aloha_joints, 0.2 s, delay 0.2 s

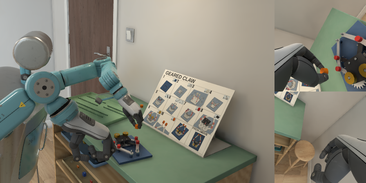R joints 139 83 -80 113 95 -90 23, 490 -392 207, 0 0 -100, 99 15 0, 8, tips 18 30 107, 18 63 108, 6 43 74. L joints 124 35 -92 117 63 -73 37, 583 89 95, 28 27 -92, -73 68 -2, 4, tips 15 -34 124, 16 -61 125, 7 -45 63. Torso joints 109. Base. Camera 600 -966 574, -2 95 -30, 100 4 5
[2.169, 0.612, -1.605, 2.046, 1.093, -1.282, 0.652, 0.04, 0.015, -0.034, 0.124, 0.016, -0.061, 0.125, 0.007, -0.045, 0.063, 2.429, 1.453, -1.402, 1.981, 1.649, -1.571, 0.408, 0.08, 0.018, 0.030, 0.107, 0.018, 0.063, 0.108, 0.006, 0.043, 0.074, 0.109, 0.000, 0.000, 0.000]

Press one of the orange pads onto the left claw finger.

[2.138, 0.269, -1.624, 1.826, 1.020, -1.370, 0.835, 0.00, 0.017, -0.047, 0.120, 0.018, -0.050, 0.121, 0.007, -0.045, 0.063, 2.424, 1.455, -1.405, 1.983, 1.648, -1.565, 0.408, 0.08, 0.018, 0.030, 0.107, 0.018, 0.063, 0.108, 0.006, 0.043, 0.074, 0.111, 0.000, 0.000, 0.000]
